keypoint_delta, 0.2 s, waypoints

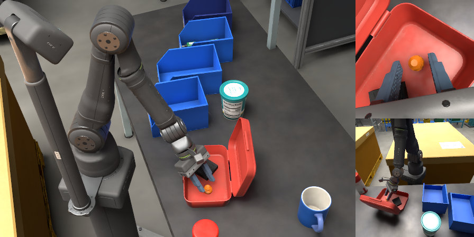R 22 1267 899, 44 82 -36, -66 3 -75, 43. Camera 1311, -4 73 69, 100 6 0

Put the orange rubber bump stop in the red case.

R441440506532468494534481494
